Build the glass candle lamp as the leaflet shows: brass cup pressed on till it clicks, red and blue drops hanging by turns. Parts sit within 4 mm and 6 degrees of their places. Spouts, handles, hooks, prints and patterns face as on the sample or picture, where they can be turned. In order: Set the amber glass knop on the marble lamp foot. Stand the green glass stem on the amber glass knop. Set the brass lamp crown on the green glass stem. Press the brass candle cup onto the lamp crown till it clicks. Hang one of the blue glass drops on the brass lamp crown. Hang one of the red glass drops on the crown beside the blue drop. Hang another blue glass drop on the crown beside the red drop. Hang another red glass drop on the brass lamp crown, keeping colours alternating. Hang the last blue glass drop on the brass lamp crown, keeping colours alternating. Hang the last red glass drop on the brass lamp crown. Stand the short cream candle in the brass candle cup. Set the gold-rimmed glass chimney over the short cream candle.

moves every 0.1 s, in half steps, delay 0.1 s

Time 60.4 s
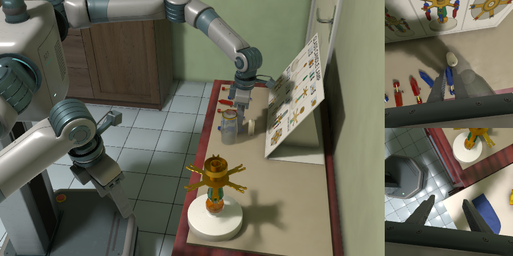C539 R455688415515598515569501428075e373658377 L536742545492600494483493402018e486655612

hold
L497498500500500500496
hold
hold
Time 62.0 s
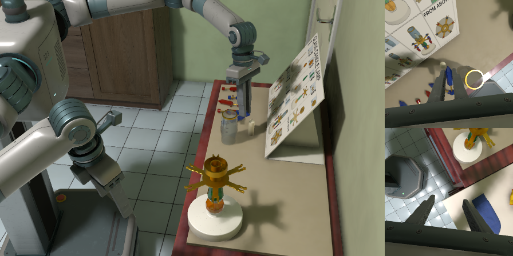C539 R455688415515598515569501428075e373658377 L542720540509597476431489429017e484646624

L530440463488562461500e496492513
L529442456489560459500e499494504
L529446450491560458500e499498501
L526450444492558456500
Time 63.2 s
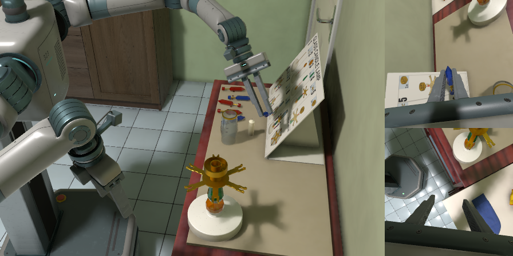C539 R455688415515598515569500428075e373657377 L554701510540574445418556516017e485648621

L503486422506544442500
L501488424509542439500
L498492424509540439500
L496494424511538436500
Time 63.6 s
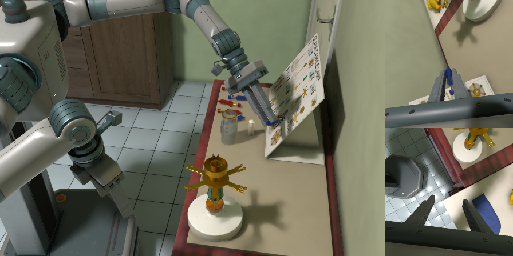C539 R455688415515598515569501428075e373658377 L555699497548562438448577536017e486650616

L493498424511536436500
L491502425514534436500
L489506428516532435500
L486510431517528433500
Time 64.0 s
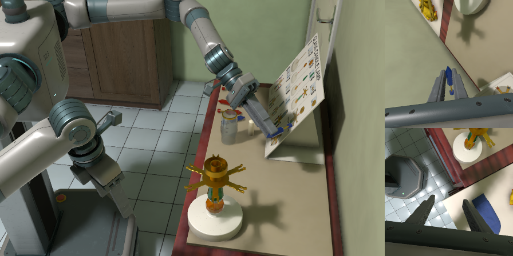C539 R455688415515598515569500428075e373658377 L554700484555548432487586550017e486655609

L483514434516526432500
L479518438517524430500
L478522442517520430500
L474526450520518430500
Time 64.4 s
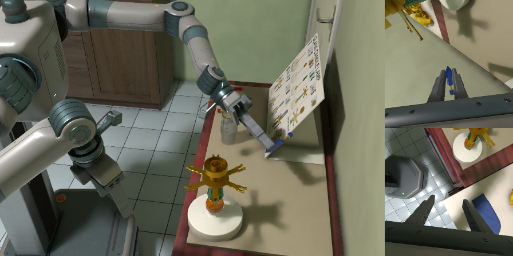C539 R455688415515598515569501428075e373658377 L551703473560533428527577558017e486668603

L469528454520516430500
L465530461521512429500
L463532467521510429500
L458530471521506429500
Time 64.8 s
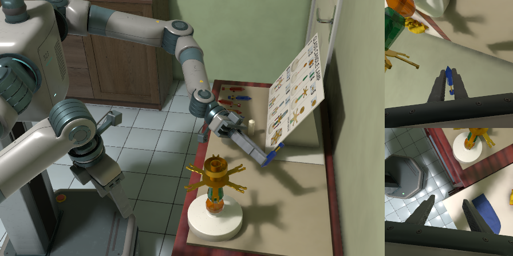C539 R455688415515598515569501428075e373658377 L546709466565517426558553562017e483683598

L457528475521504429500
L453522477521502432500
L454516481520500436500
L460508484517498447500
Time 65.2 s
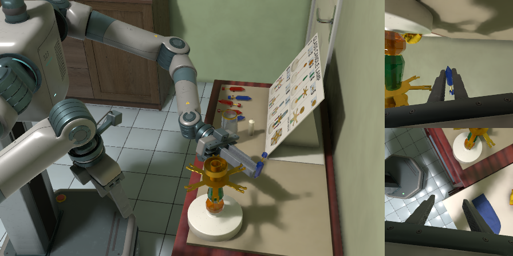C539 R455688415515598515569501428075e373658377 L539714462567501426573519566017e479696594

L466502487515498459500
L477498492508498474500
L489496497504500487500
hold
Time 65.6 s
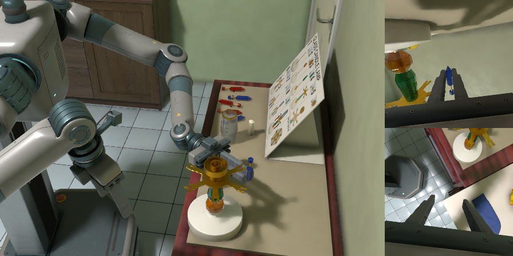C539 R455688415515598515569501428075e373658377 L535714460567493426574501567017e477699592

hold
hold
L490498499
L481500493501500499500
L474500489
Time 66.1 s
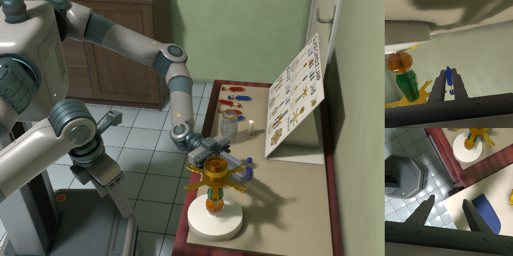C539 R455688416515598515569501428075e373658377 L535714459567493426574500567017e477699591

L471498489
L470498488e497500486
L471500489e497502483
L479506491e494506486
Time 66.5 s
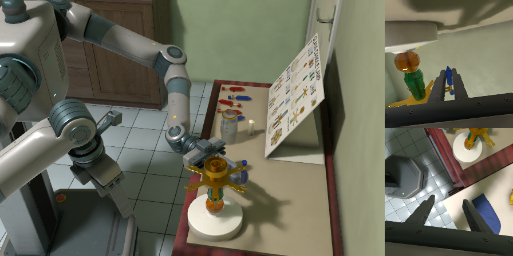C539 R455688415515598515569501428075e373657377 L530715457567493426574500567017e477699590

L486512495e493512490
L493510499e494512492
L496506502e496508496
Le498502496
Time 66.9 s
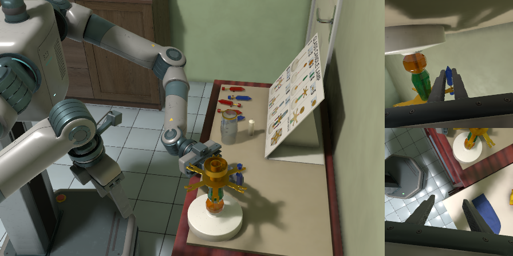C539 R455688415515598515569501428075e373657377 L528717456567493426574500567017e476701589

hold
hold
L497498503499500499510
hold
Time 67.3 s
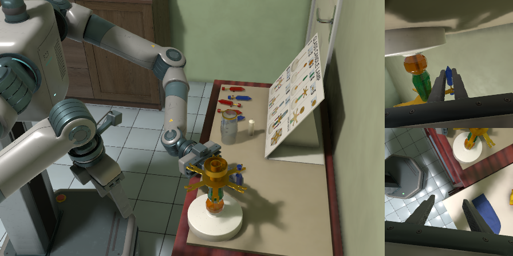C539 R455688415515598515569501428075e373657377 L528717456567493426574500567027e476701589

hold
L500496503500500500500
hold
hold
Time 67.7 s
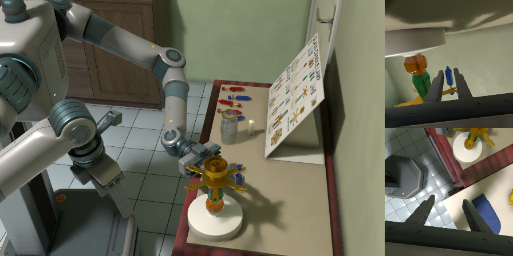C539 R455688415515598515569501428075e373657377 L528717456567493426574500567027e476701589

hold
L483498517500500500505
L468496536
L460494562503498508500
L462486580507494515500
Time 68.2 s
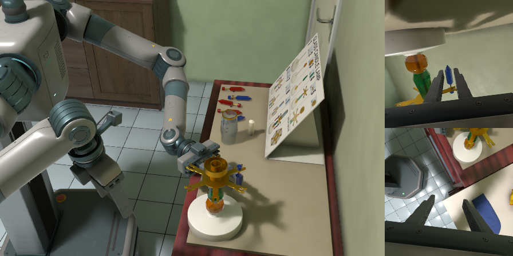C539 R455688415515598515569501428075e373657377 L526717459567493426574500567027e477701594

L475474604510492524500e530436587
L488462622513490529500e533412601
L503454636516488532500
L510450643516488532500
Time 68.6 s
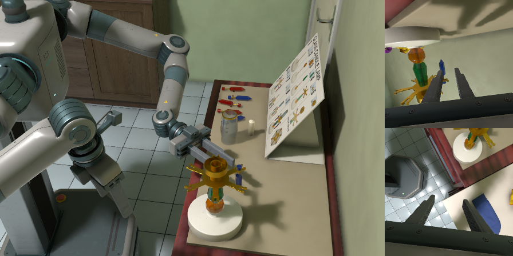C539 R455688416515598515569501428075e373657377 L522713476570507429571506571032e482689610

L516452645516488532500
L520454647516486532500
L523458647516486532500
L524462648516484532500
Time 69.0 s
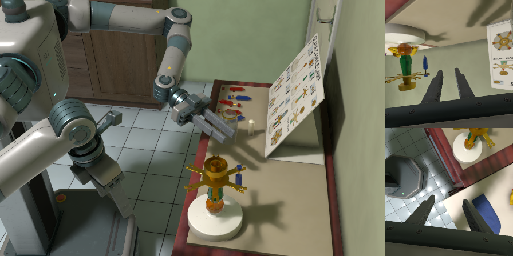C539 R455688416515598515569501428075e373657377 L525706499572526436564511576032e483671629

L524468651516484532500
L523476652516484532500e465384603
L523486655516484532500
L523496655515482531500
